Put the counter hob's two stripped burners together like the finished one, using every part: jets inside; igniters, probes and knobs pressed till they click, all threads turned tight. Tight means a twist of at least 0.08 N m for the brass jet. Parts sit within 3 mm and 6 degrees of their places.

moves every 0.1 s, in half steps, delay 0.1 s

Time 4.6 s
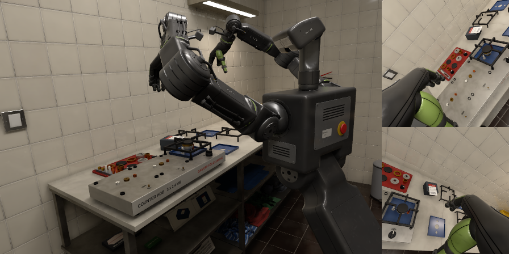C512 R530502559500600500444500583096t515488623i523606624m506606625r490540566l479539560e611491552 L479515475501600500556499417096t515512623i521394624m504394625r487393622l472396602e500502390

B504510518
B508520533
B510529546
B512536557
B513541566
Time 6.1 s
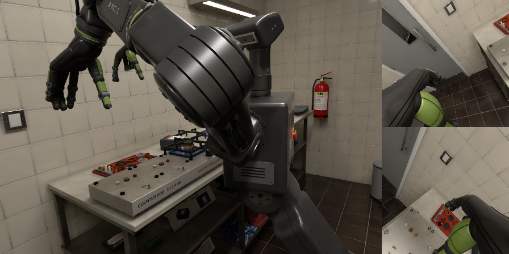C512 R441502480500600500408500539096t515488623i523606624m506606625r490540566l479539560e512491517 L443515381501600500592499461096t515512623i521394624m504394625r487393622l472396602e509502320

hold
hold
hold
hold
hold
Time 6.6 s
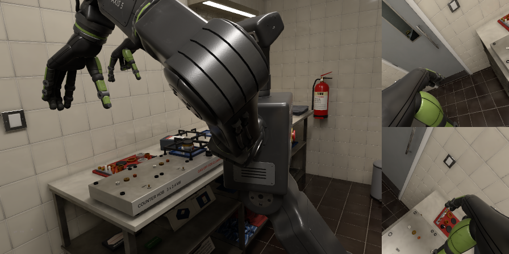C512 R441502479500600499408500538096t515488623i523606624m506606625r490540566l479539560e512491516 L444514380501600500592499462096t515512623i521394624m504394625r487393622l472396602e509502320

hold
hold
hold
L507496504
hold
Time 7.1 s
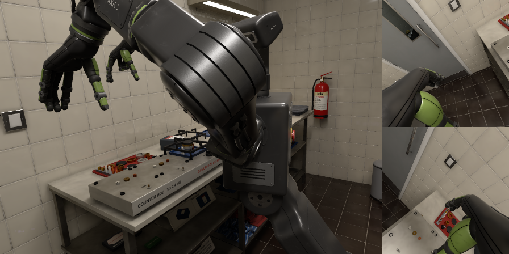C512 R440502478500600499408500538096t515488623i523606624m506606625r490540566l479539560e512491516 L444515379501600500592499462096t515512623i521394624m504394625r487393622l472396602e509502320

R501500498
R500502496497498501500
R499506494493496500500
R499512494488496500500
R498516489484494499500
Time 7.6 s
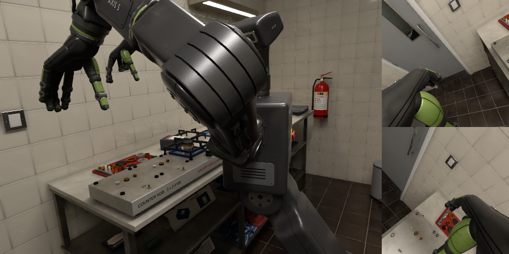C512 R439503477500600496407502537096t515488623i523606624m506606625r490540566l479539560e511493517 L444515379501600500592499462096t515512623i521394624m504394625r487393622l472396602e509503320

R498520485478492498500e495516516
R496524481474490495500e495518518
R496526476470490495500e495524523
R498528473464490496500e492532528
R499526471460490496500e494538532
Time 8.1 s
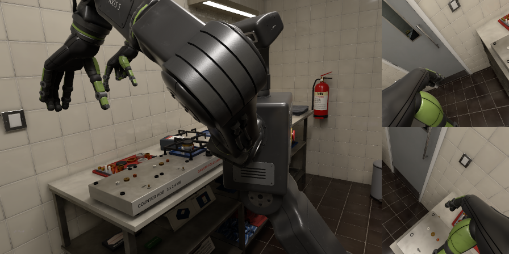C512 R438510471505596474405512528096t515488623i523606624m506606625r490540566l479539560e509499523 L444515379501600500592499462096t515512623i521394624m504394625r487393622l472396602e509503319

R503522469454490494500e493542533
R506518468448492493500e495546537
R509514468444494490500e497550538
R511508472438496489500e498554539
R512498474433498486500e502562542
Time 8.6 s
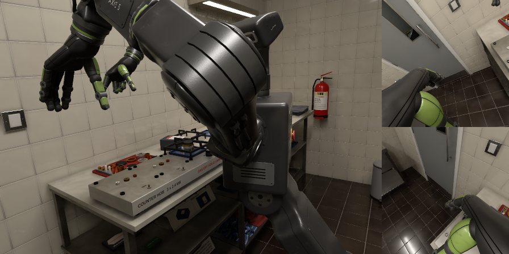C512 R439514460514574434405528511096t515488623i523606624m506606625r490540566l479539560e508511533 L444515379501600500592499462096t515512623i521394624m504394625r487393622l472396602e509503319

R515490481428500482500e506566542
R514482493425502480500e511568543
R512474508422506476500e515576543
R509466523418510472500e521576542
R505466541416512468500e529578540
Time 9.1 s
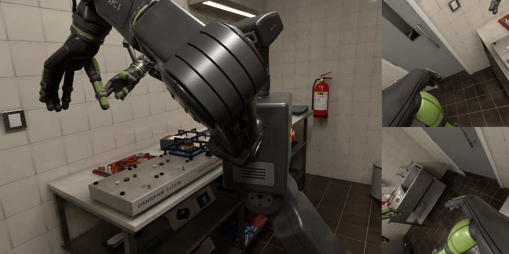C512 R441508457520513403411545488096t515488623i523606624m506606625r490540566l479539560e512530545 L444514379501600500592499462096t515512623i521394624m504394625r487393622l472396602e509503319

R497468560414516464500e536578540
R490470582411518457500e543580537
R485472602408520451500e545570534
R476486620404520443500e552566531
R473494635397518434500e552560526
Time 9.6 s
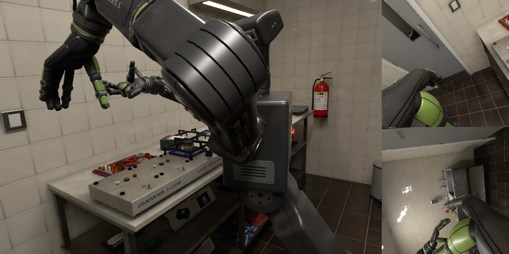C512 R437498478492434425428556459096t515488623i523606624m506606625r490540566l479539560e524549555 L444515379501600500592499462096t515512623i521394624m504394625r487393622l472396602e509503319

R475486639393512429500e548542521
R480494625397502431500
R487490606400494441500
R492486587405488448500
R495484571406482454500
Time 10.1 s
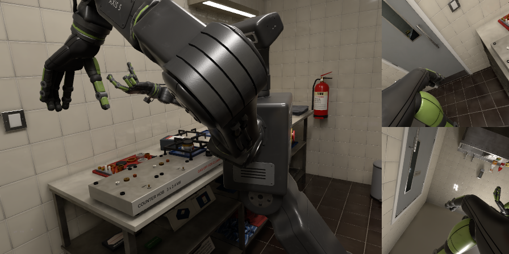C512 R429495514440420502456531416096t515488623i523606624m506606625r490540566l479539560e534556559 L444515380501600500592499462096t515512623i521394624m504394625r487393622l472396602e509503319

R499480561407478460500
R504478550409476463500e507492504
R509476541412474467500e510488506
R513474532410472471500e508488505
R515476529407470474500e507490504
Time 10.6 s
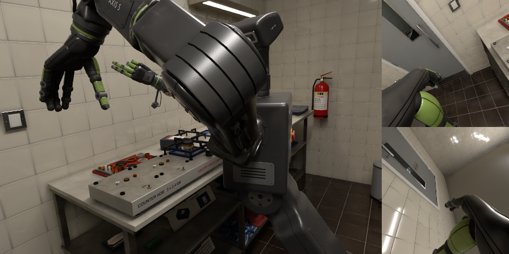C512 R428492530413467536477464410096t515488623i523606624m506606625r490540566l479539560e536553560 L444515379501600500592499462096t515512623i521394624m504394625r487393622l472396602e509503319

R516476522407468474500e502486504
R520476517406468476500e502486504
R522476514406468476500e507490504
R525476516405470477500e507484504
R526482522406474476500e515486507
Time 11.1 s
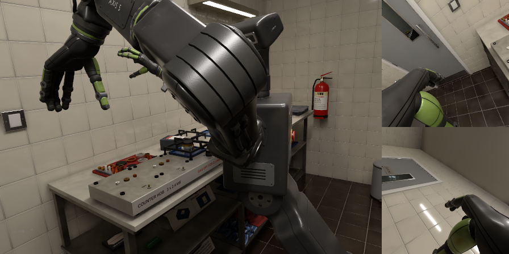C512 R432488534402514515481409462096t515488623i523606624m506606625r490540566l479539560e538549562 L444514379501600500592499462096t515512623i521394624m504394625r487393622l472396602e509503320

R527494532406478473500e522486510
R529514559402488468500e538480515
R534564614410512454500e573480523
R544612668440538445500e596482524
R566644701476552442500e611484519 L503496502
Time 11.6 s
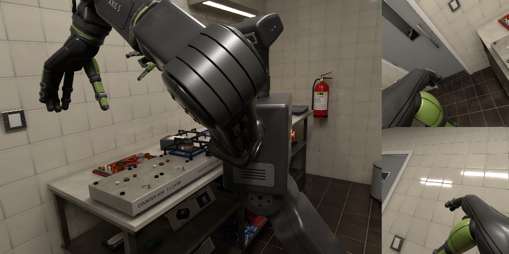C512 R438494547410540485457416533096t515488623i523606624m506606625r490540566l479539560e547546565 L444515379501600500592499462096t515512623i521394624m504394625r487393622l472396602e509503320

R595664715502556435500e611484512
R637670728515558422500e611482505
R666652708515548417500e589484498
R665616665510532421500e561486494
R641582614507514431500e534488496 Le501498498
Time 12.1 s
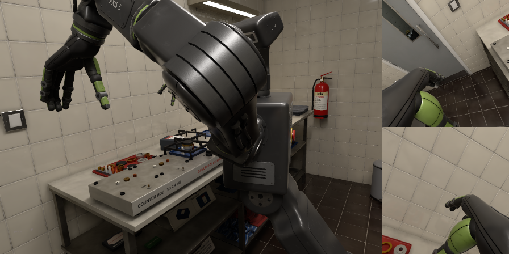C512 R474541610459589522438455564096t515488623i523606624m506606625r490540566l479539560e578541567 L444514380501600500592499462096t515512623i521394624m504394625r487393622l472396602e509503319

R613554575500502441500e513490499 Le503498502
R595538552496494447500e499492497
R582526536491486454500e494490498
R571518522490480460500
R563512512489476465500
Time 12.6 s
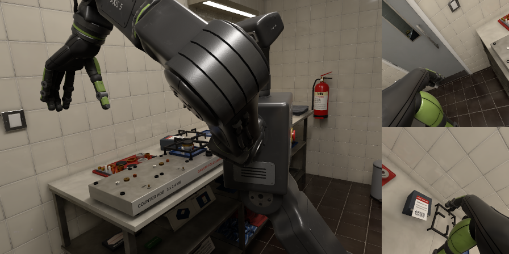C512 R504555627506598519422493562096t515488623i523606624m506606625r490540566l479539560e579538567 L444514380501600500592499462096t515512623i521394624m504394625r487393622l472396602e509502320

R558510506489472469500
R553506503486470474500
R549502498485470479500e491486499
R544500495486470484500e496486500
R542498494487470487500e497490498
